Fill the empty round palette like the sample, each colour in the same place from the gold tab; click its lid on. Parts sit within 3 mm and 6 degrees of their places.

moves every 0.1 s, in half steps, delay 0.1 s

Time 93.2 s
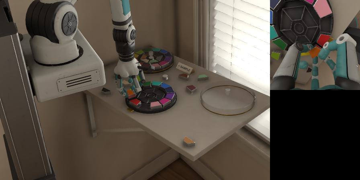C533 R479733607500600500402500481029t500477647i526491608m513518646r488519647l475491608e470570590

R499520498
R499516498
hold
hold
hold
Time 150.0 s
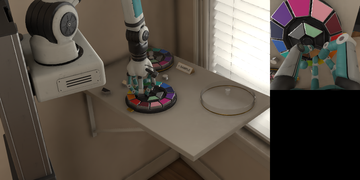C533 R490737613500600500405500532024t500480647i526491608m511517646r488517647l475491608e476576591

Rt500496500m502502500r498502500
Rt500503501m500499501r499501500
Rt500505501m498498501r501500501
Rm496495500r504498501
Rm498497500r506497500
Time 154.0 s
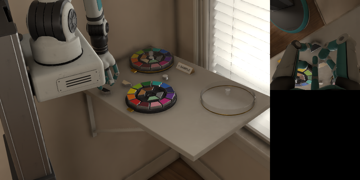C533 R453735628500600499570500571032t500472647i526491608m513518647r487518646l475491608e448574600

hold
R500512497
R500526497503498500500
R500530497
R500524497
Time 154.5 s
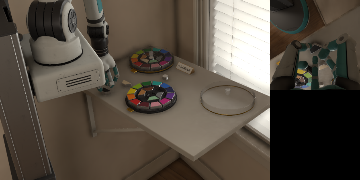C533 R453738628500600500570500571032t500472647i526491608m513518647r487518646l475491608e448577602

R499512498
R499502498
hold
hold
Rt500510500m498497500r502497500
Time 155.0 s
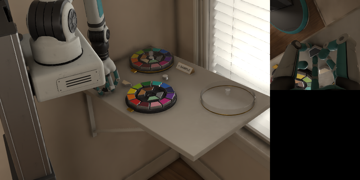C533 R453741628500600500570500572032t500472647i526491608m513518647r487518646l475491608e449580603

hold
hold
Rt500505499m498498499r501498500
Rt500506498m498496499r502496499
Rt500508496m497494498r502494499
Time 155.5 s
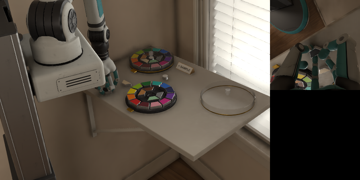C533 R453741628500600500570500572024t500480648i526491608m511517647r489517647l475491608e449580603

Rt500509495m497492497r503493498
Rt500510494m496491496r503492497
Rt500511494m496490495r503491495
Rt500512493
hold
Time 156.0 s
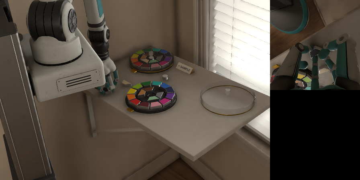C533 R453741628500600500570500572022t500481647i526491608m511516647r489516647l475491608e449580603

hold
R500476497
R503456498
R516450495500502500500
R533456491
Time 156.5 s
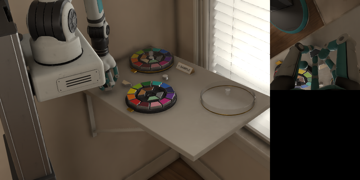C533 R453736628500600501570500571022t500481646i526491608m511516647r489516647l475491608e449576601

R559468486500504500500
R585480480500506500500
R604490476500506500500
R617496476499506498500
R620500474499506498500
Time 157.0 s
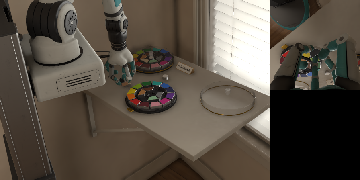C533 R474730623499600501573500568022t500481646i526491608m511516647r489516647l475491608e461570594

R617500473
R604502476500502500500
R589506479499502498500
R567512486
R542516489
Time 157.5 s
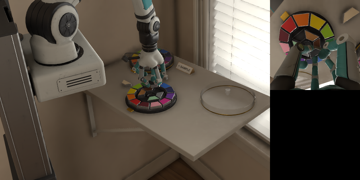C533 R503731617499600500575501566022t500481646i526491608m511516647r489516647l475491608e479573587

R520512493
hold
hold
hold
hold
R499506498
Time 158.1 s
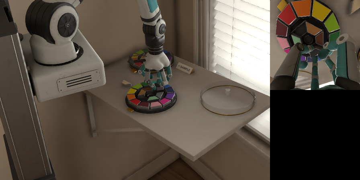C533 R507733616500600500575500566022t500481646i526491608m511516647r489516647l475491608e483576586

R499514498
R499516498
R500514497
R500508497
hold
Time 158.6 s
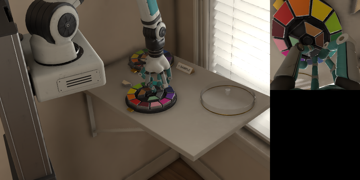C533 R507737616500600499575500566022t500481646i526491608m511516647r489516647l475491608e484579587

hold
R498498497
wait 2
Rt500496500m502503500r498503500
Rt500494500m503505500r497505500
Rt500494500m504505500r496505500
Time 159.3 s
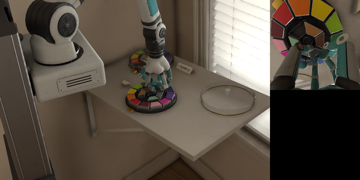C533 R507737616500600500575500566025t500478646i526491608m511517647r488517647l475491608e484580587

Rt500497500m504505500r496505500
Rt500502500m503504501r497503501
Rt500504500m501502502r499501502
Rm497497501r502496501
Rm495496500r504495500
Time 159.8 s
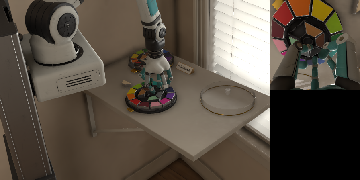C533 R507737616500600500575500566030t500477646i526491608m514519647r487519647l475491608e484579587

Rm495496500r504495500
Rm497498500r501499500
Rt500501500m501500500r499501500
Rt500502499m503502500r498503500
Rt500493500m504503500r497504500
Rt500490499m503503500r498502500
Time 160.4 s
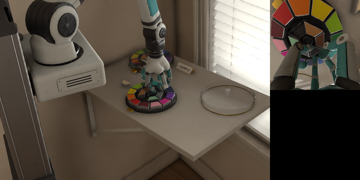C533 R507737616500600500575500566024t500478647i526491608m510516647r489516647l475491608e484579587

Rt500489500m501502501r499501500
Rt500497500m499502501r500500501
Rt500502501m497502502r500499502
Rm495501501r501498501
Rm495501501r502498501
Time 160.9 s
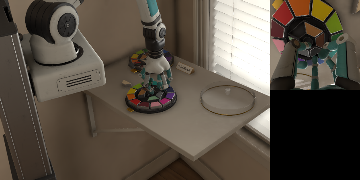C533 R507737616500600500575500566033t500469646i526491608m512518648r488517648l475491608e484579587

Rt500501500m496501500r501499500
Rm499501500r500500499
Rm503502499
Rm507503500r499501499
Rm508502500
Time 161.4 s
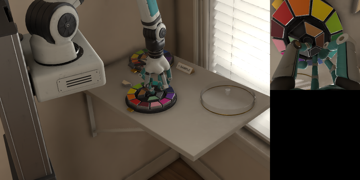C533 R507737616500600500575500566028t500472647i526491608m507517648r489516648l475491608e484579587

Rm509502501
R499494498m506502501
R499478498m501502502
R497462500m494501501
R486468508m495500500
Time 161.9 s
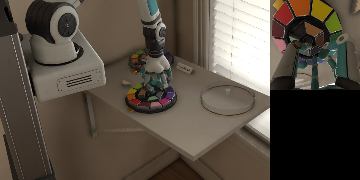C533 R507737616500600500575500566033t500472647i526491608m517518647r488517647l475491608e483578587

R471486519m497499499r499501500
R449496532m500499499
R431498548503498500500m501499499
R414498558
R407500563
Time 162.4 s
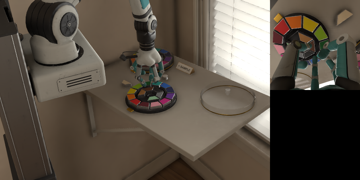C533 R497732624500600500575500566032t500472647i526491608m512518647r487518647l475491608e475575590

R412502560
R425506550
R446512535
R465516523
R483510510
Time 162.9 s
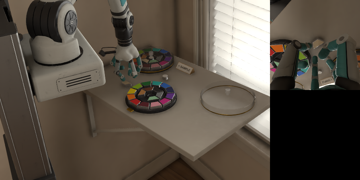C533 R476733639500600500575500567032t500472647i526491608m513518647r487518647l475491608e461578599

hold
R499498498500500500500
hold
hold
R500512497500498500500
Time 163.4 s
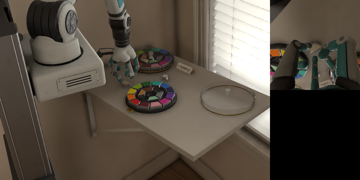C533 R474735641500600500575500566032t500472647i526491608m513518647r487518647l475491608e460579600

R500526497
R500530497
R499522498
R498512497
hold
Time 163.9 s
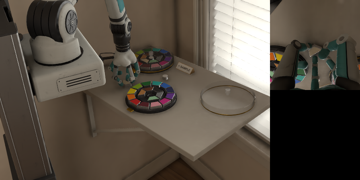C533 R474741641500600500574500567032t500472647i526491608m513518647r487518647l475491608e461584603

hold
hold
Rt500510500m498497500r502497499
hold
hold
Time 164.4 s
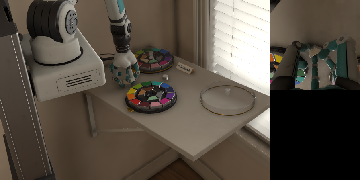C533 R474742641500600500574500567027t500476647i526491608m512517647r488517647l475491608e461585603

Rt500505499m499498499r502498500
R500498497t500507498m498496498r502496500
Rt500509497m497495497r503494499
Rt500510496m496494497r504493498
Rt500511495m496492496r504492496
Rt500511494m496491495r504491495
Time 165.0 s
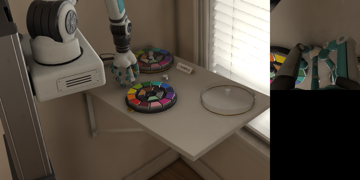C533 R474741641500600500574500567023t500481648i526491608m511517647r489516648l475491608e461585603

Rt500512493m496489495r502491495
hold
hold
R499476498
R499456496500496500500
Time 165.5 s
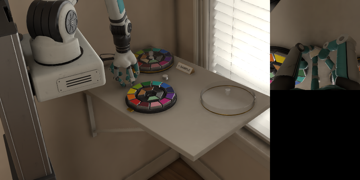C533 R474741641500600500574500567022t500481647i526491608m511516647r489516647l475491608e461585603

R501448492500486500500t500502499m500498499r501498499
R505454486500470500500r501498498
R512466479500448500500t500504498m500497499r501497498
R513480468500428500500t500507497m500495498r502495497
R516492464500416500500t500508496m500494498r502494497
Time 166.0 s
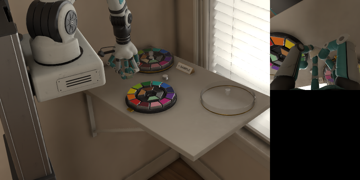C533 R476730637500600500551500586023t500480647i526491608m511516647r489516647l475491608e461575598

R517496463500410500500t500510496m499493497r502493497
R519498459500406500500
R519498459500402500500
R519498459500402500500t500502499m499499500r500499500
R519498459500402500500t500503498m498498499r500498500
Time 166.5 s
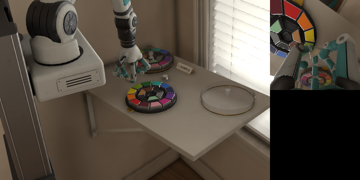C533 R481730627500600500467500594023t500480648i526491608m512516647r489516646l475491608e465572594

R519498459500402500500t500505497m497497499r500496500
R519498459500402500500t500507496m497495498r500494500
R519498459500404500500t500508496m497494497r501493498
R519498459499404498500t500509495m498492496r502492497
R518498460499404498500
